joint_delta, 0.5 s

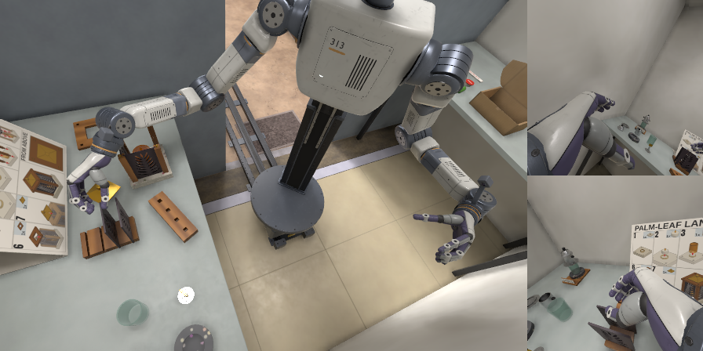R joints 19 30 14 83 43 -52 38, 661 -454 192, 53 52 -67, 74 -67 5, 17, tips 15 31 124, 21 63 125, 4 62 125, -12 63 122, -28 66 109. L joints -23 14 44 113 116 -62 -13, 384 360 256, 43 -88 -19, -85 -34 -40, 96, tips 15 12 123, 21 -106 124, 4 -106 125, -13 -107 122, -28 -104 102. Torso joints 787. Base. Camera 783 -21 855, -52 -10 -85, -38 92 12

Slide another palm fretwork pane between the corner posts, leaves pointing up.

R505496497497489502507499t500500500i500499500m500500500l501500500 B500500500
